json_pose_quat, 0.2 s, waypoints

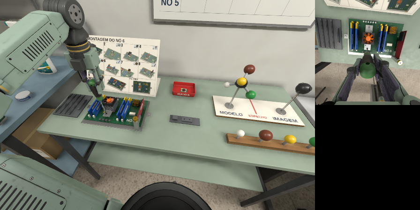R 616 318 197, 0 1 -100, 7 -100 -1, 31. Base. Head 9 46. Camera 235 12 530, 69 11 -72, 15 -99 0
{"arm": {"position": [0.616, 0.318, 0.197], "rotation": [0.004, -0.999, -0.037, 0.000], "gripper": 0.031}, "base": [0.000, 0.000, 0.000], "head": [0.151, 0.800]}

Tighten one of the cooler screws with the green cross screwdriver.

{"arm": {"position": [0.616, 0.320, 0.194], "rotation": [0.001, -0.977, 0.211, 0.003], "gripper": 0.022}}
